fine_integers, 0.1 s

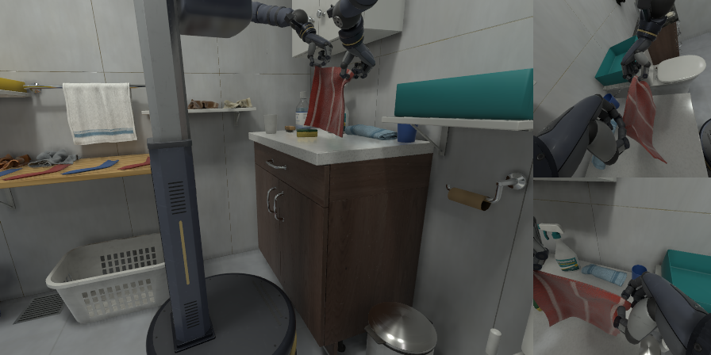R 461 -87 1076, 5 55 -83, 100 -9 0, 0, tips 18 36 106, 20 51 108, 6 45 63, -10 43 56, -22 42 51. L 458 81 1135, -6 -5 -100, -49 87 -2, 0, tips 17 -38 107, 19 -50 108, 7 -45 62, -10 -43 56, -22 -42 51. Base. Camera -162 -812 1000, 38 89 -26, 91 -41 -3
46074,-8652,107621,-19736,-18117,-6006,0,1790,3583,10631,1985,5138,10815,650,4467,6270,-1013,4341,5580,-2176,4153,5108,45832,8091,113516,7749,-29754,546,0,1729,-3837,10686,1936,-4995,10803,661,-4514,6249,-1040,-4316,5579,-2188,-4167,5095,0,0,0

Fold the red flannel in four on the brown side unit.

45564,-9120,108375,-19968,-18339,-5702,58,1878,4599,10152,2178,4096,10224,650,4468,6308,-1027,4373,5557,-2135,4151,5108,45670,8078,113000,5949,-30328,362,0,1918,-4871,10122,2159,-4115,10160,657,-4493,6317,-1060,-4349,5551,-2116,-4083,5161,1,0,0
